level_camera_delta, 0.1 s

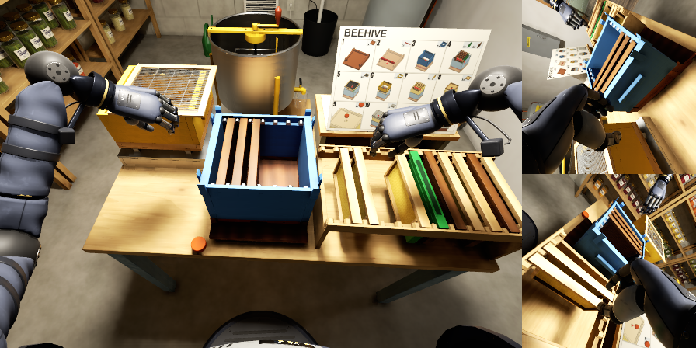R 290 443 385, 0 98 18, -100 -1 5, 14, tips 16 26 124, 15 67 126, 6 43 74, -10 40 66, -21 39 59. L -250 425 450, 1 91 41, -100 0 4, 36, tips 15 -21 125, 21 -72 126, 4 -73 126, -12 -73 122, -27 -75 109. Base. Camera 701, 0 81 59, 100 0 0

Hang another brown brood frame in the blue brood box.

R553512490499501499500t500500500i500500500m500500500r500500500l500500500 L500500500t500501500i500500500m500500500l500500500 B500500500
